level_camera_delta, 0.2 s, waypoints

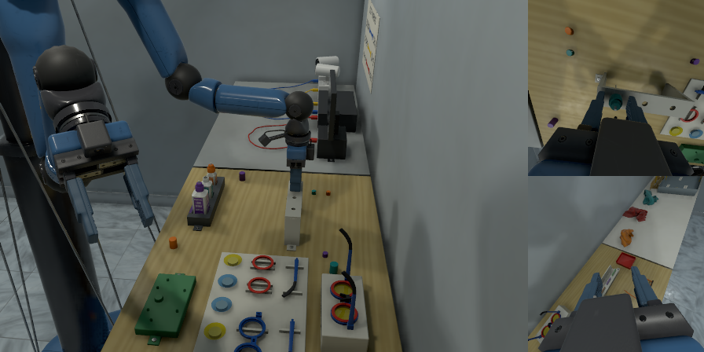R -171 322 458, 42 58 -70, -86 0 -51, 54. L 87 659 1127, 0 100 0, -12 0 -99, 41. Base. Camera 766, 0 49 87, 100 0 0

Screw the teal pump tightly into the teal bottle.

R500500500 L500501500500500499474 B500500500
